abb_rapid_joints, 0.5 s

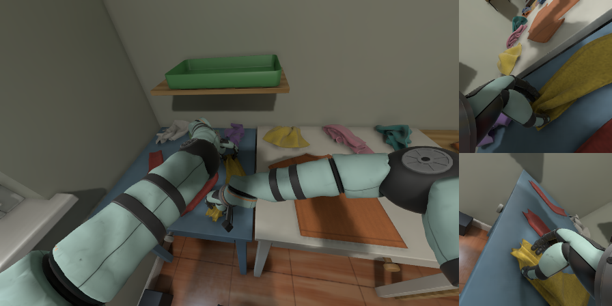R joints 109 17 -102 90 -122 34 -147, 438 176 758, 0 0 -100, 29 96 0, 36, tips 12 15 105, 18 64 105, 3 64 105. L joints 106 4 130 53 91 88 50, 691 211 758, 0 0 -100, -55 84 0, 37, tips 12 -14 104, 18 -64 105, 3 -64 105. Torso joints 145. Base. Head 17 29. Camera 219 28 1259, 68 26 -68, 29 -96 -8
T_ROB_R: MoveAbsJ [109.4,16.6,-101.8,90.0,-121.7,33.7,-147.4], vmax, fine, tool0;
T_ROB_R: g_MoveTo 36.3;
T_ROB_R: Set_thumb [12.1,15.2,104.6];
T_ROB_R: Set_index [17.8,63.9,105.4];
T_ROB_R: Set_middle [3.3,64.2,105.3];
T_ROB_L: MoveAbsJ [105.6,4.3,129.9,52.6,91.3,88.1,50.4], vmax, fine, tool0;
T_ROB_L: g_MoveTo 37.2;
T_ROB_L: Set_thumb [12.3,-14.3,104.4];
T_ROB_L: Set_index [17.8,-64.1,105.3];
T_ROB_L: Set_middle [3.2,-64.2,105.1];
Set_torso [145.2];
Set_base [0.0,0.0,0.0];
Set_head [17.2,28.6];

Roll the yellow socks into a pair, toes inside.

T_ROB_R: MoveAbsJ [109.8,16.9,-101.6,90.6,-122.0,34.3,-146.6], vmax, fine, tool0;
T_ROB_R: g_MoveTo 47.3;
T_ROB_R: Set_thumb [12.9,9.3,104.6];
T_ROB_R: Set_index [17.8,69.2,105.4];
T_ROB_R: Set_middle [3.3,69.6,105.3];
T_ROB_L: MoveAbsJ [106.0,4.4,129.7,52.9,90.8,88.7,50.3], vmax, fine, tool0;
T_ROB_L: g_MoveTo 47.4;
T_ROB_L: Set_thumb [12.2,-9.3,104.5];
T_ROB_L: Set_index [17.9,-69.4,105.3];
T_ROB_L: Set_middle [3.2,-69.6,105.2];
